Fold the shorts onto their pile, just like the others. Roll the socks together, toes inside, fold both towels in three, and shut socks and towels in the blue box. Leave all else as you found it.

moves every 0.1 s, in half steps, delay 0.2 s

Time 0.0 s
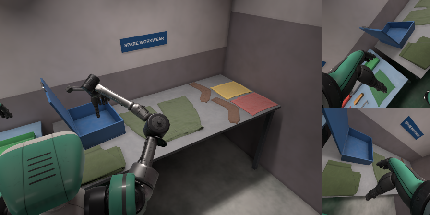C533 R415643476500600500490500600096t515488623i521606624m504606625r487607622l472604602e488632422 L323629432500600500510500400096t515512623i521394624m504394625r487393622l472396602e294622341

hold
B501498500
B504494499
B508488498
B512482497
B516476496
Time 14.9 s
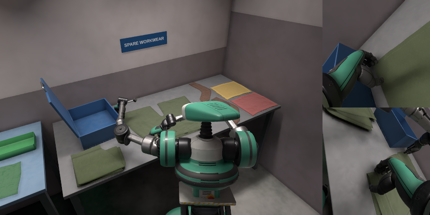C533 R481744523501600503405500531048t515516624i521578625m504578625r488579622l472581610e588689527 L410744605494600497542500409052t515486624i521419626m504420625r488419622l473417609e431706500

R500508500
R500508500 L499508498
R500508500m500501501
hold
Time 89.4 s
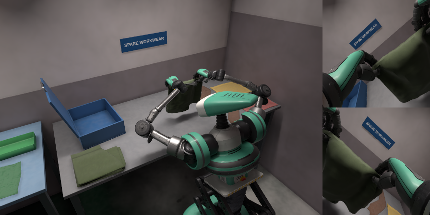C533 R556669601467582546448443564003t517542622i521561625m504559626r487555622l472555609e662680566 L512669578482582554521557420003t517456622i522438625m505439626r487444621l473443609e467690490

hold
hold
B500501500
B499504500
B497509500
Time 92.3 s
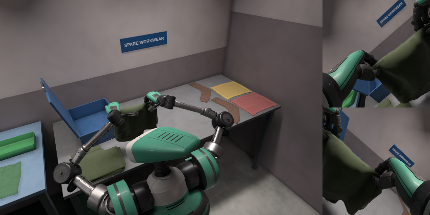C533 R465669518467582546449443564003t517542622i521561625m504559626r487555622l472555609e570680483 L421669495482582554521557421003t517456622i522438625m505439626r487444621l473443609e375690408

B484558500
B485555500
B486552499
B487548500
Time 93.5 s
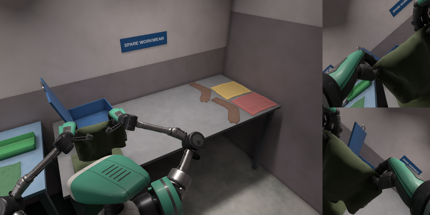C533 R424669481468582546448444564003t517542622i521561625m504559626r487555622l472555609e530680447 L379669458482582554521557421003t517456622i522438625m505439626r487444621l473443609e334690371

hold
hold
hold
hold
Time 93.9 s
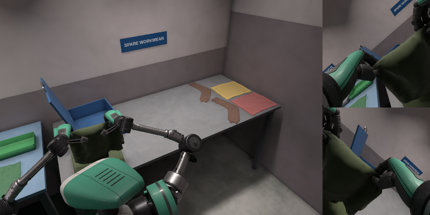C533 R422669480468582546448443564003t517542622i521561625m504559626r487555622l472555609e528680445 L378669457482582554521557421003t517456622i522438625m505439626r487444621l473443609e333690369

hold
hold
hold
hold
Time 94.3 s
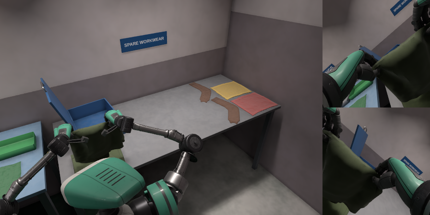C533 R422669480468582546448444564003t517542622i521561625m504559626r487555622l472555609e528680445 L378669457482582554521557420003t517456622i522438625m505439626r487444621l473443609e333690369

hold
hold
hold
hold
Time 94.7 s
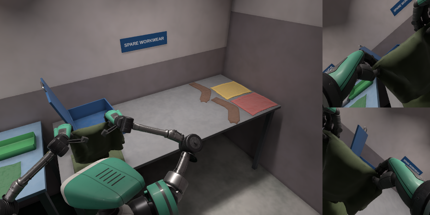C533 R422669480468582546448444564003t517542622i521561625m504559626r487555622l472555609e528680445 L378669457482582554521557420003t517456622i522438625m505439626r487444621l473443609e333690369

hold
hold
hold
hold
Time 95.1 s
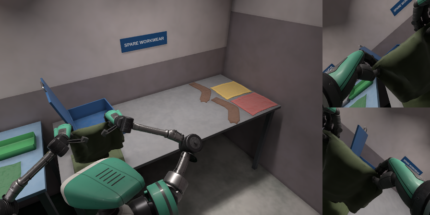C533 R422669480468582546448444564003t517542622i521561625m504559626r487555622l472555609e528680445 L378669457482582554521557420003t517456622i522438625m505439626r487444621l473443609e333690369

hold
hold
R496498505 L496498505
R489498513 L489498513
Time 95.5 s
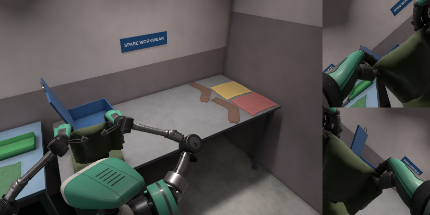C533 R422669480468582546448444564003t517542622i521561625m504559626r487555622l472555609e528680445 L378669457482582554521557420003t517456622i522438625m505439626r487444621l473443609e333690369

R482500520501500502500 L482500520503500500500
R476500525 L476500525
R475498530502500503500 L472500530503500500500
R472498533504500502500 L472498533503500500500
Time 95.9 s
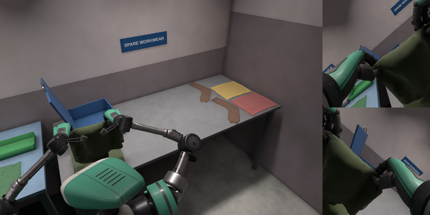C533 R419670483467582546449443564003t517542622i521561625m504559626r487555622l472555609e525680446 L375669460482582555521558421002t517456622i522438625m505439626r487444621l473443609e332691369

R473498534504500502500 L473500534503500500500
R473498534504500502500 L473498534504500502500
R474500536502500503500 L474498536
R474500536502500503500 L474498536503500500500
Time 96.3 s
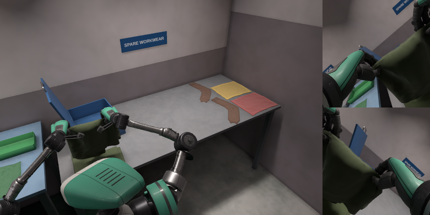C533 R414669490466581548449442563003t517542622i521562625m504559626r487555622l472555609e520680448 L369669467481581556521558422002t517456622i522438625m505439626r487444621l473443609e333692370

R477498536502500503500 L477500536504500499500
R478498538504500502500 L477500536e503500505
R478498538504500502500 L477500536504500502500
R480498537504500502500 L478496535504500502500
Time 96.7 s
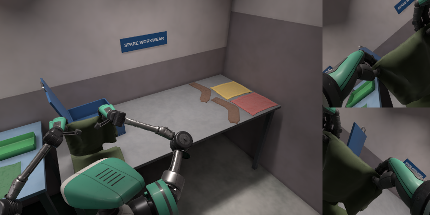C533 R408670498465580549450440562003t517542622i521562625m504559626r487555622l472555609e515681450 L364670475481580557521560423002t517456622i522438625m505439626r487444621l473443609e334693372

R480500537 L481502538
R481504538501500502500 L482502540
R481506538 L481506538
R481506538 L480506537
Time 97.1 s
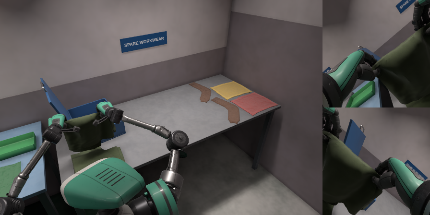C533 R403670507464579550450439561003t517542622i521562625m504559626r487555622l472555609e510681452 L359670484481579558520561424002t517456622i522438625m505439626r487444621l473443609e336693375

R481506536 L481506536
R483506532 L483506532
R489506525 L489506525
R493504517 L490504517
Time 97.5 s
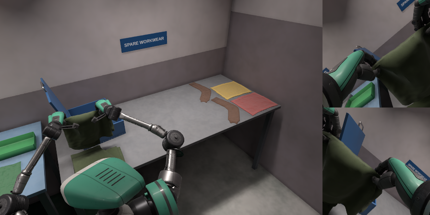C533 R400672513464579550450439561003t517542622i521562625m504559626r487555622l472555609e505682453 L356671490481579558520561424002t517456622i522438625m505439626r487444621l473443609e338694379

R496500508 L496500508
hold
R502496499 L502498499
hold
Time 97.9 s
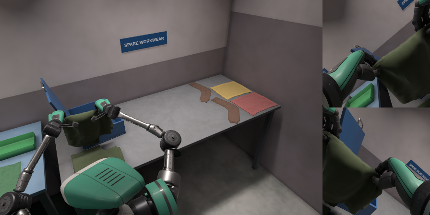C533 R398673517464579550450439561003t517542622i521562625m504559626r487555622l472555609e503682453 L354672494481579558520562424002t517456622i522438625m505439626r487444621l473443609e339694380

hold
hold
hold
hold
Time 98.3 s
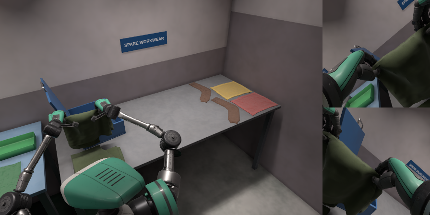C533 R398673517464579550450438561003t517542622i521562625m504559626r487555622l472555609e503682453 L354673494481579559520562424002t517456622i522438625m505439626r487444621l473443609e339694380

hold
R500496497 L500496497
hold
hold
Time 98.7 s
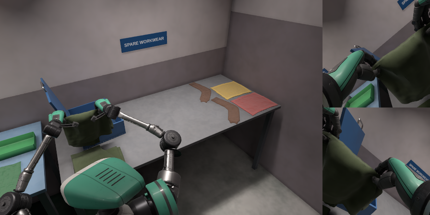C533 R398673517464579550450438561003t517542622i521562625m504559626r487555622l472555609e503682453 L354673494481579559520562424002t517456622i522438625m505439626r487444621l473443609e339694380

L500496497
hold
hold
hold
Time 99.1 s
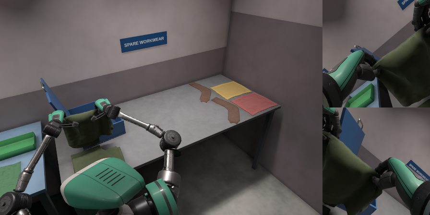C533 R398673517464579550450438561003t517542622i521562625m504559626r487555622l472555609e503682453 L354672494481579559520562424002t517456622i522438625m505439626r487444621l473443609e339694380

hold
R502496499
R502500499 L500502497
R500504497 L500506497
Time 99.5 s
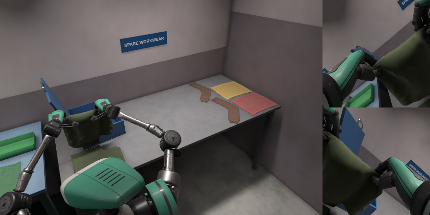C533 R398672517464579550450438561003t517542622i521562625m504559626r487555622l472555609e503682453 L354672494481579559520562424002t517456622i522438625m505439626r487444621l473443609e339694380

R500514497 L500514497
R502518496499500498500 L502518496499500498500
R504524495 L504524495e491506491
R504524492497500500500e512502499 L504524492497500500500
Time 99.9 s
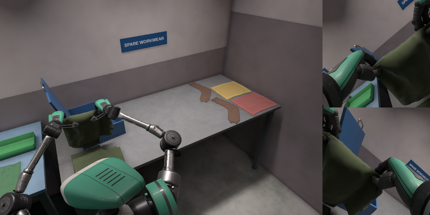C533 R398675516464579550450439561003t517542622i521562625m504559626r487555622l472555609e504683454 L354675493481579558520561424002t517456622i522438625m505439626r487444621l473443609e338696379

R505526489497500500500 L505524489497500500500
R505522487 L505522487497500500500
R507522483498500497500 L507522483497500500500
R510522480 L510522480497500500500
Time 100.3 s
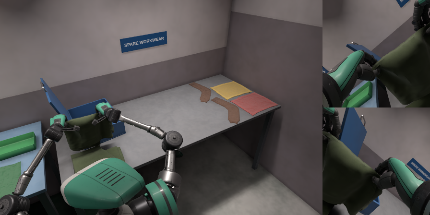C533 R399680515465580549450440562003t517542622i521562625m504559626r487555622l472555609e506684454 L355680492481580557521560423002t517456622i522438625m505439626r487444621l473443609e336697377

R511522477 L512522479497500500500
R512522479497500500500 L512522479497500500500
R511520477496500498500 L511522477496500498500
R510520480 L509522479496500498500
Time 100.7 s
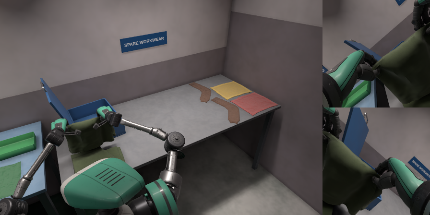C533 R401685511466581548449441563003t517542622i521562625m504559626r487555622l472555609e510686453 L357685488481581556521559422002t517456622i522438625m505439626r487444621l473443609e335700375

R509522479498500497500 L510520480
R510522480498500497500 L510520480497500500500
R510520480496500498500 L510522480494500499500
R510520480496500498500 L512520479
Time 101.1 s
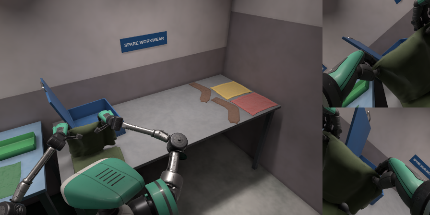C533 R403689507467583546448444564003t517542622i521562625m504559626r487555622l472555609e513687453 L359689484482582554522557421002t517456622i522438625m505439626r487444621l473443609e333702372

R510520480 L510520480496500498500
R509518481498500497500 L508518480
R507514483 L507516483497500500500e493500487
R507510485 L508510487
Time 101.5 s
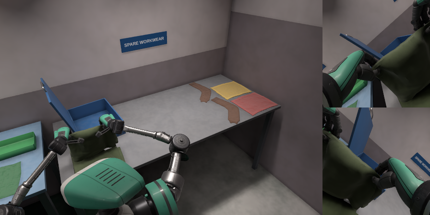C533 R405694503468584544447446565003t517542622i521562625m504559626r487555622l472555609e515689452 L361694480483584552522554419002t517456622i522438625m505439626r487444621l473443609e332704370

R506506491t502525488 L506506491
hold
hold
Ri499481493m501489495l500499500 L499498498499500498500
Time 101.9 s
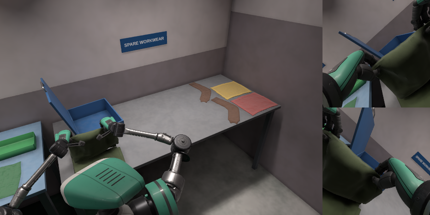C533 R406696501469584544447446566003t517542622i521562625m504559626r487555622l472555609e517689452 L362697478483584551522554418002t517456622i522438625m505439626r487444621l473443609e331704369

Rr501498500
hold
Rm500488495
Rr500498499 L500498500
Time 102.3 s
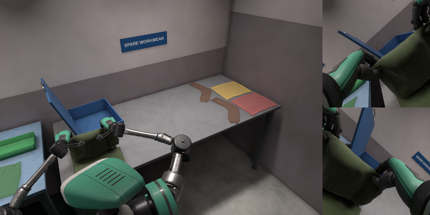C533 R406696501469584544447447566003t517542622i520562626m504559626r487555622l472555609e517689452 L362697478483585550522553418002t517456622i522438625m505439626r487444621l473443609e331704369

hold
Rr500498499
Rt502526487
hold
R500500497
R504504495499500498500 L504502495
R506508491 L505508489498500501500
R508512487497500500500i500480493 L507512485
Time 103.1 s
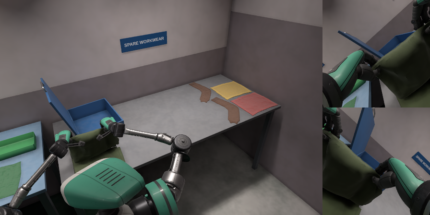C533 R406697501469585543446447566003t517542622i520562626m503558626r487554622l472554609e517689452 L362697478483585550522553418002t517456622i522438625m505439626r487444621l473443609e331704369

R509514481496500498500 L510514483497500500500
R510518480 L510518480496500498500
R512518479498502497500r500498500l501499500 L509520479494500499500
R511520477496502498500m501488495 L509520479
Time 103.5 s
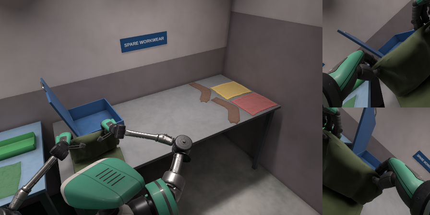C533 R408699498470586542446449567003t517542623i520561626m503558626r487554622l472554609e519690451 L364699475483586549522552417002t517456622i521438625m505439626r487444621l473443609e330705367

R511520477496500498500 L512518479496500498500
R512522479496500498500r500498499 L512520479496500498500
R510520480497500495500i500480492 L512520479494500499500
R509520479497500495500m501488494 L511522477
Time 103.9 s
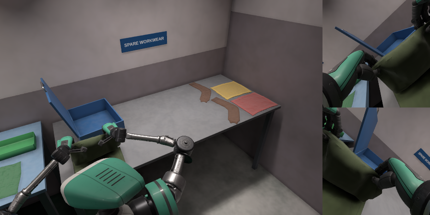C533 R410704494472587540445451568003t517541623i520561626m503558627r487553623l473554609e521691451 L366704471484587547523549416003t517456622i521438625m505439626r487444621l473443609e329707365

R509520479 L511520477494500499500
R511522477496500498500 L509520479
R512520479495500496500 L510520480494500499500
R511520477495500496500 L510522480494502499500
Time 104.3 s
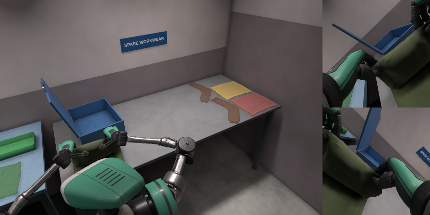C533 R412708490474589538444454569003t517541623i519561626m503557626r487553622l473554609e523692450 L368708466484589543523546414003t517456622i521438625m505439626r487444621l473443609e328708363

R509520479495500496500 L510520480494500499500e495500489
R509522479495500496500 L511520477496500498500e495498489
R510520480495500496500 L511520477494500499500
R511522477 L510522480493500497500
